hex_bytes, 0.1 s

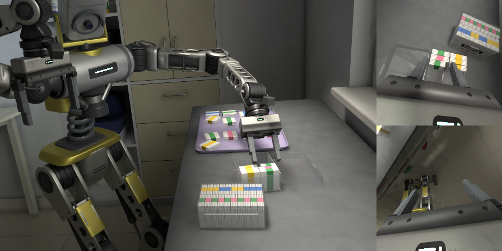R -312 210 770, 0 100 0, -57 0 -82, 110. L 178 439 940, 3 71 -70, -100 0 -4, 55. Base. Camera 518, -3 33 94, 100 8 0

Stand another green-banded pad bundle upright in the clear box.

8008008008008008000008008008008008008007A6800800800
